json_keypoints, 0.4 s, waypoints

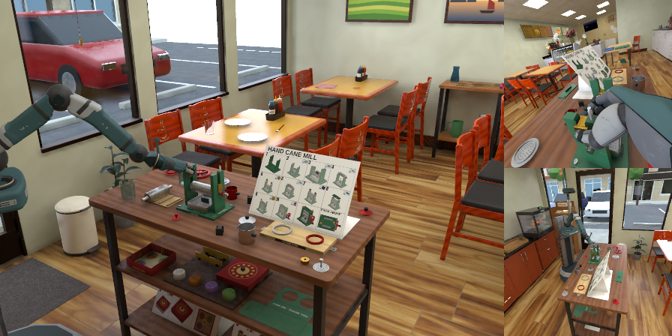R 784 -118 165, 69 43 -59, 50 -87 -5, 21, tips 15 29 124, 25 65 125, 5 65 124. Base. Camera 164 -1860 878, 44 82 -36, 88 -48 -2
{"arm": {"points": [701.8, -168.7, 235.4, 774.2, -99.8, 165.9, 794.6, -135.5, 163.9], "thumb": [15.2, 28.6, 123.7], "index": [24.7, 64.5, 125.3], "middle": [5.3, 65.0, 124.3]}, "base": [0.0, 0.0, 0.000]}

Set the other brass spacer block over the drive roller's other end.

{"arm": {"points": [700.8, -166.0, 213.7, 776.3, -103.3, 143.4, 789.2, -126.0, 142.0], "thumb": [17.2, 49.4, 116.8], "index": [22.6, 53.8, 122.1], "middle": [5.1, 53.7, 119.8]}}
